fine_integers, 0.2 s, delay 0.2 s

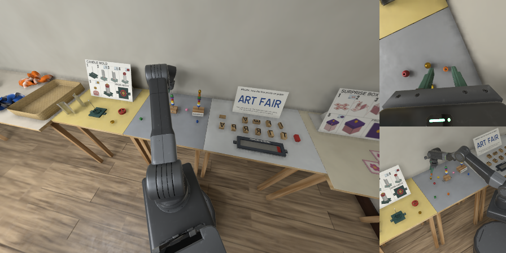R 833 -160 71, 27 22 -94, 62 -79 0, 44. Base. Camera -95 -28 733, 59 -22 -77, -35 -94 0
83271,-16039,7112,-28196,-9717,-4979,4410,0,0,0

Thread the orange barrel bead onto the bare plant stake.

84029,-16597,5712,-28333,-9560,-4969,4410,13,5,0
